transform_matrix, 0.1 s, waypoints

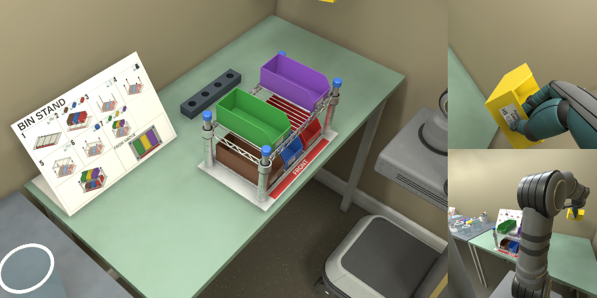R 545 -109 347, 27 -18 -95, 96 9 26, 0, tips 13 35 104, 18 43 105, 3 43 106. Base. Camera -101 1189 1146, 44 -50 -74, -75 -66 1
matrix: -0.034 0.961 0.275 0.545 0.981 0.085 -0.176 -0.109 -0.192 0.264 -0.945 0.347; gripper: 0.000; thumb: 0.013 0.035 0.104; index: 0.018 0.043 0.105; middle: 0.003 0.043 0.106
base: 0.000 0.000 0.000

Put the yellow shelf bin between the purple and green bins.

matrix: -0.059 0.956 0.286 0.507 0.980 0.109 -0.164 -0.016 -0.188 0.271 -0.944 0.349; thumb: 0.019 0.068 0.083; index: 0.015 0.020 0.091; middle: 0.004 0.028 0.096
base: 0.000 -0.001 0.000
